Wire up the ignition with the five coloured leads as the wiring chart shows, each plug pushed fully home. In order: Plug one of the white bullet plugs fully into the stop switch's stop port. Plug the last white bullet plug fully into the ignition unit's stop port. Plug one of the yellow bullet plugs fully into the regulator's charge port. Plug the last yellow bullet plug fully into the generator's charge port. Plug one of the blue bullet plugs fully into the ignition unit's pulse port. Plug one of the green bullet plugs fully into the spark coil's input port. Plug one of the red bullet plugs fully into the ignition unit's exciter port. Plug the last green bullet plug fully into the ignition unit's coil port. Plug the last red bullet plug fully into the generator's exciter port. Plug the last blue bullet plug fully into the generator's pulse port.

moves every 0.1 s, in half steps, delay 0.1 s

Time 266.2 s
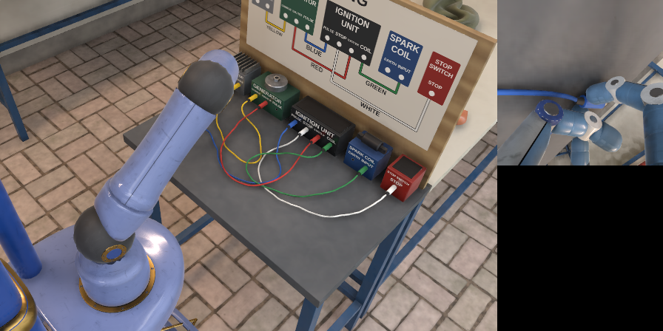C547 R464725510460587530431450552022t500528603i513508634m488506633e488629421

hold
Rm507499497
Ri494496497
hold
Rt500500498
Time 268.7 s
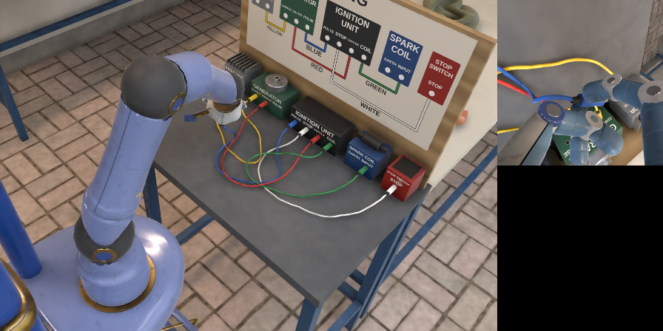C547 R495711495497581558517443580020t500528600i513504634m489505633e470612398

R545506488500536508500
R544508493500536506500
R542514503500538506500
R538520513498538509500
R534522520498536509500
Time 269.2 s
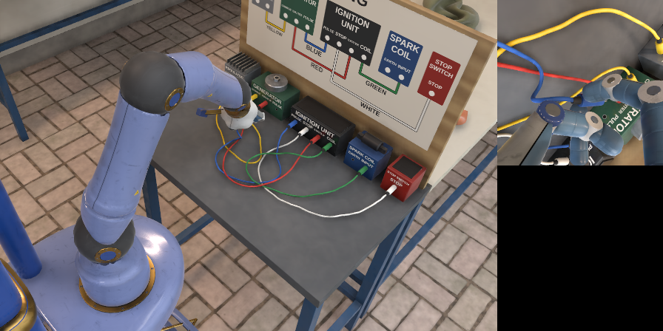C547 R507714495510582556548447569020t500528600i513504634m489505633e470613403

R530520527498536507500
R526520528498534507500
R524518529500530506500
R528518528499518504500
R525516526
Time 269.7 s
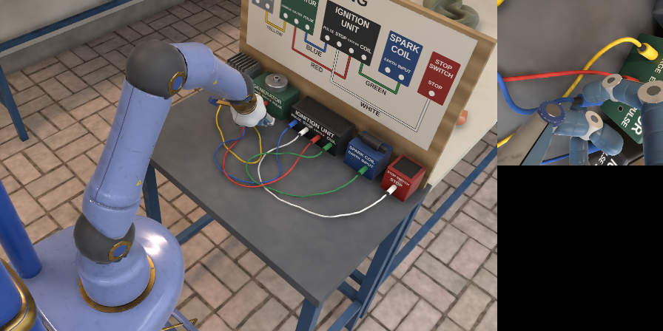C547 R515720503519584550569452555020t500528600i513504634m489504633e470617416

R517510516
hold
hold
R508496500500502500500
R517492502500504500500
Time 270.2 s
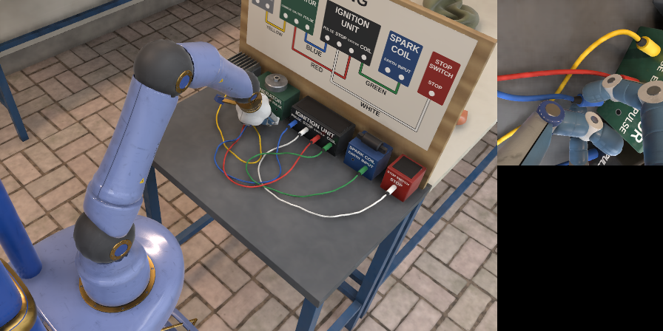C547 R517721505519584550569452555020t500528600i513504634m489504633e471618418

R522490505500504500500
R520492507500504500500
R517494508
R513496509
R508498508
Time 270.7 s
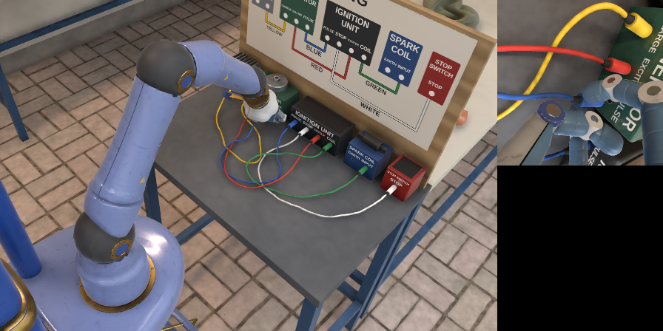C547 R522719507520585549571452552020t500528600i513504634m489504633e472620420

R506500507
R503500505
R505500503
R505500503503502497500
R503500503505502495500
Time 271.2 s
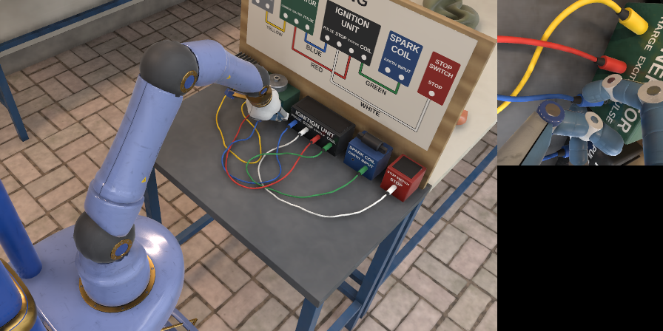C547 R524719508521584550571452552020t500528600i513504633m489504633e473620421

R501498504505502495500
R502500501505502495500
R502500501
hold
hold
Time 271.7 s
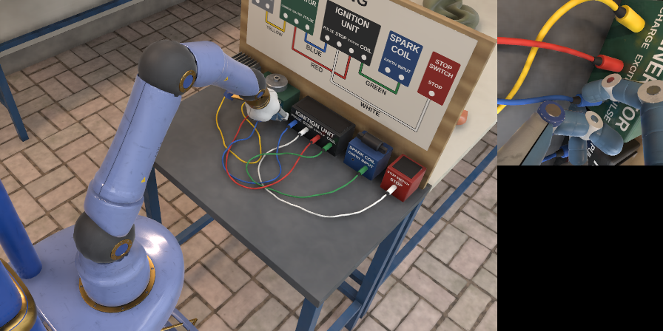C547 R524719509525582552569448549020t500528600i513503633m489503633e472620421

hold
R502500501
R505500505
R508500506
R508500506
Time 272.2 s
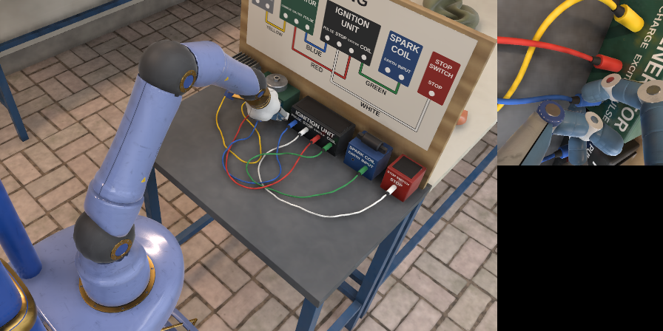C547 R524719509524582552569448549019t500528600i513503633m489502632e473620421

hold
hold
R499500498
R499500496
hold
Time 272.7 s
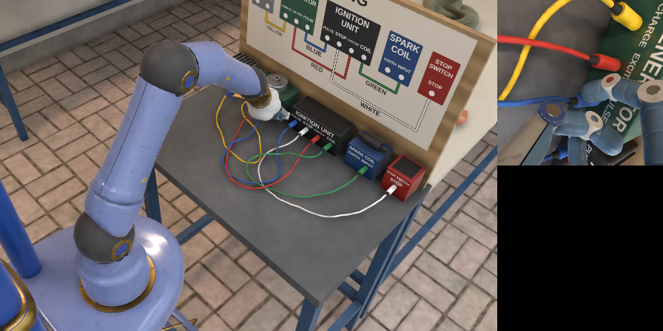C547 R525719509525582552569447549019t500528600i513503633m489503633e473620421

hold
hold
Ri510506503m489507505
Ri512511507m487510507
Rt500500501i512512507m487511507
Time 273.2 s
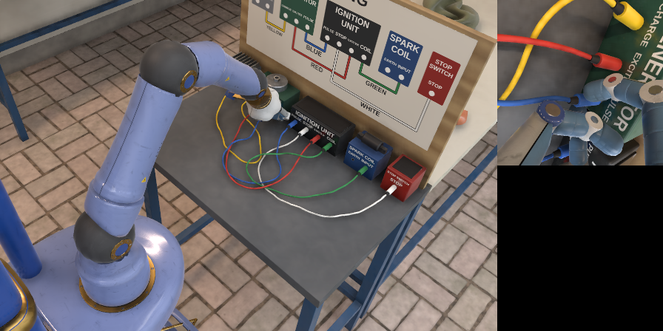C547 R525719509525582552569447549026t500528600i517506635m485506635e473620421

R498500501i498502504m500502504
Rt500500502i493496502m507496502
Ri493496502m507496502
Ri493496502m506496502
Ri496498502m503499502
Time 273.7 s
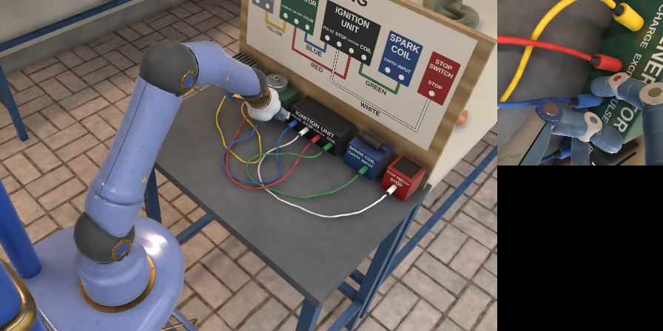C547 R525719509525582552569448549029t500528602i518510642m484509642e473620421

Ri498499503m501500503
Ri501501503m498501503
Ri502501503m498501503
hold
R499500498
R493496489500498500500
